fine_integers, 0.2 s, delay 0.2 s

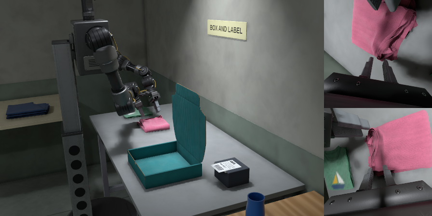R 341 130 83, 33 21 -92, 5 -98 -20, 28. L 463 158 80, 17 -49 -86, -4 86 -50, 28. Base. Camera -120 -1911 781, 27 91 -30, 95 -30 -4
34147,12984,8323,-28879,-140,-5013,2827,46328,15809,7958,-1293,28870,-7717,2778,0,0,0

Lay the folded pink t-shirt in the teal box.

34321,10023,11131,-28976,-2692,-5238,3557,45851,18227,11144,-4264,29006,-7621,3378,1,0,-2
